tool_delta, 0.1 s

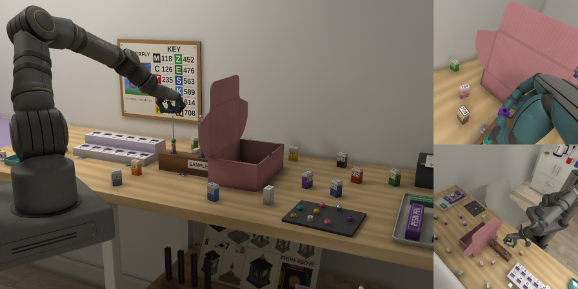R -136 318 1428, 9 91 41, 98 0 -21, 4, tips 14 26 90, 15 49 92, 6 37 53. Base. Camera 498, 0 28 96, 100 1 0

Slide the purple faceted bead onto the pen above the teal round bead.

R499501502500500500496t501504498i501496498m500500501 B500500500
